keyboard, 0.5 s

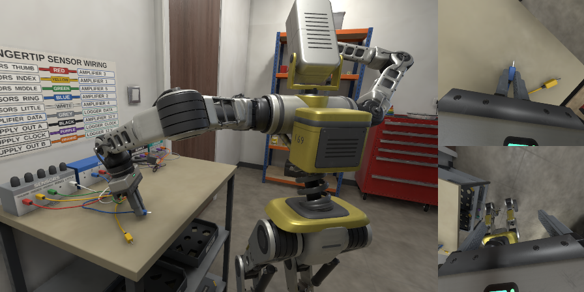R 419 36 987, 0 100 0, 98 0 19, 110. L -219 360 569, 31 95 2, 6 0 -100, 12. Base. Camera 388, 1 27 96, 100 -4 0

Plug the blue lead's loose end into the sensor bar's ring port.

L> a15 r52 w7 q18 x12
